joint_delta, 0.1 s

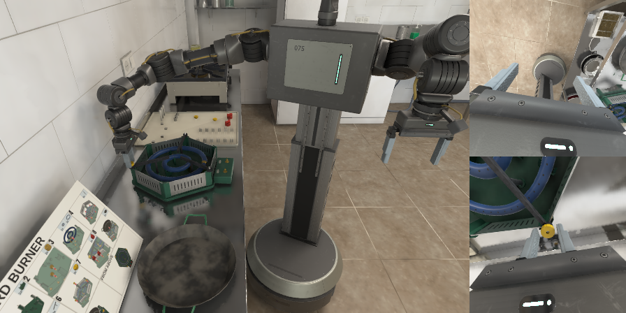R joints 64 64 -75 60 -78 -6 146, 470 -631 123, 0 0 -100, 89 46 0, 35. L joints 132 48 -120 128 -75 22 -172, 417 323 383, 0 0 -100, 38 -93 0, 110. Torso joints 875. Base. Camera 1159 204 790, -75 -38 -54, -45 89 -1

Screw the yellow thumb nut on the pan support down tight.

R502501501502497499503500 B500500500
